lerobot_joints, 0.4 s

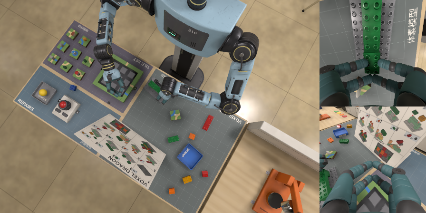R joints -12 50 -6 127 63 -47 70, 453 -173 166, 55 59 -59, 73 -68 0, 0, tips 19 -7 130, 19 7 130, -19 6 130, -19 -7 130. L joints 32 27 -71 117 39 -99 66, 308 43 48, 2 -1 -100, -98 18 -2, 16, tips 19 16 109, 19 -16 108, -19 -6 109, -19 5 109. Torso joints 781. Base. Camera 519 135 1115, -13 -9 -99, -52 85 -1
{"right_j1.pos": -12.0, "right_j2.pos": 50.0, "right_j3.pos": -6.3, "right_j4.pos": 127.4, "right_j5.pos": 63.4, "right_j6.pos": -46.9, "right_j7.pos": 69.6, "right_grip.pos": 0, "right_thumb_x.pos": 18.6, "right_thumb_y.pos": -6.6, "right_thumb_z.pos": 130.3, "right_index_x.pos": 18.6, "right_index_y.pos": 6.5, "right_index_z.pos": 130.2, "right_middle_x.pos": -18.6, "right_middle_y.pos": 6.2, "right_middle_z.pos": 130.4, "right_ring_x.pos": -18.6, "right_ring_y.pos": -6.9, "right_ring_z.pos": 130.1, "left_j1.pos": 32.3, "left_j2.pos": 26.9, "left_j3.pos": -71.4, "left_j4.pos": 117.1, "left_j5.pos": 38.6, "left_j6.pos": -99.1, "left_j7.pos": 66.0, "left_grip.pos": 14, "left_thumb_x.pos": 18.6, "left_thumb_y.pos": 16.3, "left_thumb_z.pos": 108.8, "left_index_x.pos": 18.6, "left_index_y.pos": -15.9, "left_index_z.pos": 108.4, "left_middle_x.pos": -18.6, "left_middle_y.pos": -5.9, "left_middle_z.pos": 108.9, "left_ring_x.pos": -18.6, "left_ring_y.pos": 5.0, "left_ring_z.pos": 108.7, "t1.pos": 781.4, "forward.pos": 0.0, "left.pos": 0.0, "turn_left.pos": 0.0}

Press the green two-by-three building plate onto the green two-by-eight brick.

{"right_j1.pos": -12.1, "right_j2.pos": 50.0, "right_j3.pos": -6.3, "right_j4.pos": 127.4, "right_j5.pos": 63.4, "right_j6.pos": -46.9, "right_j7.pos": 69.6, "right_grip.pos": 0, "right_thumb_x.pos": 18.6, "right_thumb_y.pos": -5.4, "right_thumb_z.pos": 129.5, "right_index_x.pos": 18.6, "right_index_y.pos": 2.5, "right_index_z.pos": 129.3, "right_middle_x.pos": -18.6, "right_middle_y.pos": 2.7, "right_middle_z.pos": 129.1, "right_ring_x.pos": -18.6, "right_ring_y.pos": -4.4, "right_ring_z.pos": 129.1, "left_j1.pos": 32.7, "left_j2.pos": 26.6, "left_j3.pos": -71.9, "left_j4.pos": 118.0, "left_j5.pos": 37.6, "left_j6.pos": -99.7, "left_j7.pos": 66.5, "left_grip.pos": 1, "left_thumb_x.pos": 18.6, "left_thumb_y.pos": 11.1, "left_thumb_z.pos": 105.6, "left_index_x.pos": 18.6, "left_index_y.pos": -8.5, "left_index_z.pos": 104.0, "left_middle_x.pos": -18.6, "left_middle_y.pos": 1.4, "left_middle_z.pos": 103.5, "left_ring_x.pos": -18.6, "left_ring_y.pos": -2.1, "left_ring_z.pos": 103.4, "t1.pos": 781.3, "forward.pos": 0.0, "left.pos": 0.0, "turn_left.pos": 0.0}
